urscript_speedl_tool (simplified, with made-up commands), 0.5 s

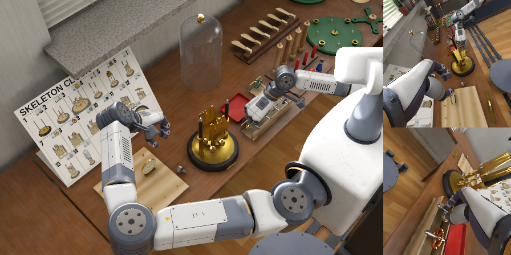R 205 1274 936, -14 98 15, -72 0 -70, 0, tips 16 39 123, 17 55 125, 6 45 63, -10 41 57, -22 41 52. L -119 1038 711, 15 98 -9, -50 0 -86, 25, tips 15 -27 124, 24 -67 125, 7 -67 125, -10 -41 66, -22 -39 59. Base. Camera 1322, -2 81 59, 100 2 0

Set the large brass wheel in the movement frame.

right: speedl(in_tool([0.001, 0.000, 0.007, 0.00, 0.00, 0.00]), a=5)
right: rq_move(255)
right: set_thumb([0.000, -0.002, 0.001])
right: set_index([-0.001, 0.003, 0.001])
right: set_middle([0.000, 0.000, 0.000])
right: set_ring([0.000, 0.000, 0.000])
right: set_little([0.000, 0.000, 0.000])
left: speedl(in_tool([0.000, 0.000, 0.000, 0.00, 0.00, 0.00]), a=5)
left: rq_move(188)
left: set_thumb([0.000, 0.000, 0.000])
left: set_index([0.000, 0.000, 0.000])
left: set_middle([0.000, 0.000, 0.000])
left: set_ring([0.000, 0.000, 0.000])
left: set_little([0.000, 0.000, 0.000])
set_base([0.000, 0.000, 0.000])
